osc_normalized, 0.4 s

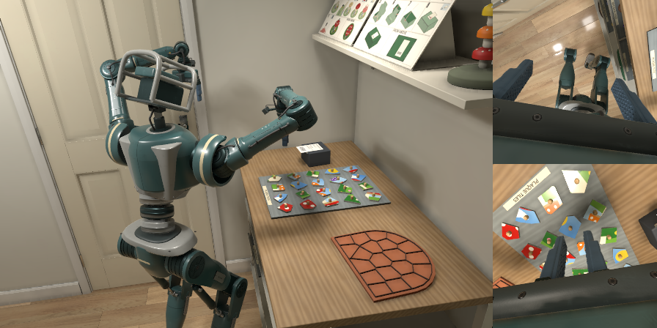R 460 -276 208, -1 -1 -100, 96 28 -1, 25. L 386 158 388, 0 0 -100, 0 -100 0, 110. Base. Camera -866 -915 834, 76 48 -44, 51 -86 -7

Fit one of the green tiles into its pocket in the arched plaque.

[0.129, -0.099, -0.191, -0.010, 0.001, -0.460, 0.55, 0.000, 0.000, 0.000, 0.000, 0.000, 0.000, -1.00, 0.000, 0.000, 0.000]
